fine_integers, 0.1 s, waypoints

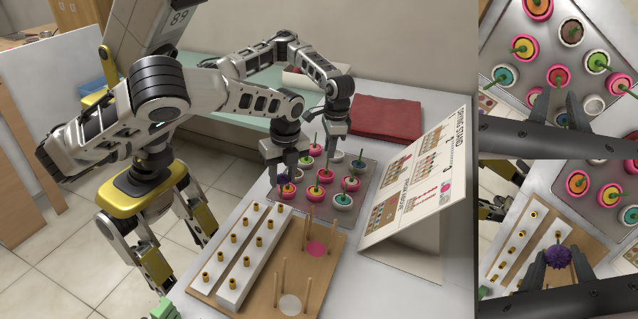R 369 116 968, 0 0 -100, 57 82 0, 39. L 396 362 920, 0 0 -100, -57 82 0, 26. Base. Camera 655 -426 1489, -49 63 -60, 81 59 -4
36900,11574,96828,-9343,-29974,-53,3873,39554,36244,91974,9296,-29951,16,2616,0,0,0

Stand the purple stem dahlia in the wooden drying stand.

36924,11522,94532,-9340,-29971,-62,3294,39542,36315,89699,9307,-29974,208,2616,1,1,3
